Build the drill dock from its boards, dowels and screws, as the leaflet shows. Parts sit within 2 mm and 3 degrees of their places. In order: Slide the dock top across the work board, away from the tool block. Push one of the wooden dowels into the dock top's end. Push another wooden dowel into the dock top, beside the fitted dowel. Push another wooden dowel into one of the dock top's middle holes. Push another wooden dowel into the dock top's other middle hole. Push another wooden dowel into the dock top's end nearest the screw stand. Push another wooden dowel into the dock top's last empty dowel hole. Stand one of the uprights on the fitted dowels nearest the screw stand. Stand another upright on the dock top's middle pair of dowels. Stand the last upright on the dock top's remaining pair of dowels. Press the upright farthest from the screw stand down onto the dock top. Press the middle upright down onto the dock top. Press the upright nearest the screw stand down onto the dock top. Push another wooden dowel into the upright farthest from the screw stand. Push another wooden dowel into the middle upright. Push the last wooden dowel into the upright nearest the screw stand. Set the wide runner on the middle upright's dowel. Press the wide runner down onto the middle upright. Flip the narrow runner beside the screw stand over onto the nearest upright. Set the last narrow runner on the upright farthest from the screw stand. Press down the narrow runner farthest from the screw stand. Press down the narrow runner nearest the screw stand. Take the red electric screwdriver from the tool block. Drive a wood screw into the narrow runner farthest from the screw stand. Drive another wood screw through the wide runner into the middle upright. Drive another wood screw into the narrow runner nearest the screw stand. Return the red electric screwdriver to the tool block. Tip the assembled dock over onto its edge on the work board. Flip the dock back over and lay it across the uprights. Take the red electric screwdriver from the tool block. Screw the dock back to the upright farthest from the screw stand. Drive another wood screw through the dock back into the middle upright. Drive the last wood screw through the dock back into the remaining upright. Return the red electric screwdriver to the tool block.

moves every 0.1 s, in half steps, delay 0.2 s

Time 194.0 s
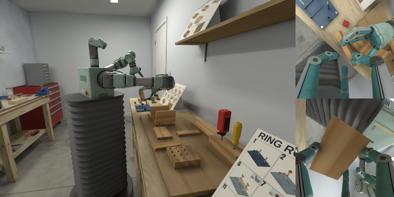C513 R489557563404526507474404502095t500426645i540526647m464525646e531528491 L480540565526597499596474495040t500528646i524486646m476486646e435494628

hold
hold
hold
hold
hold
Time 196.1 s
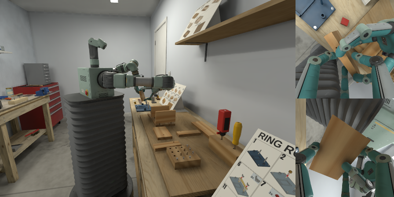C513 R489558564404526508474403502095t500426645i540526647m464525646e531528492 L485557565525597496596475493040t500528646i524486646m476486646e438507629

hold
Lt500497500i497502500m503502500
Rt500532503 Lt500496500i496502500m504502500
Lt500496500i496502500m504502500
Lt500496500i496502500m504502500
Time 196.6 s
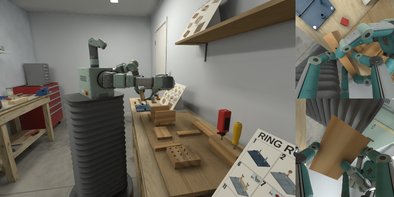C513 R489558564404526508474403502095t500426645i540526647m464525646e531528492 L485557565525597496596474493037t500526646i523487646m477487647e439508629

Lt500496500i496502500m504502500
Lt500496500i496503500m504503500
Lt500501500i496503500m504503500
Li496503500m504503500
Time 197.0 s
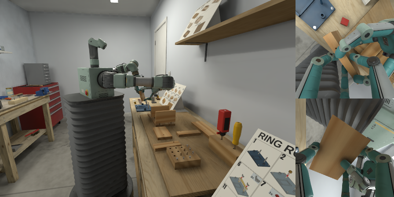C513 R489558564404526508474403502095t500426645i540526647m464525646e531528492 L485557565525597496596474493027t500522647i518489646m482489647e439508629

Li501500500m505503500
Lm505503500
Lm506504499
Li501500500m506504499
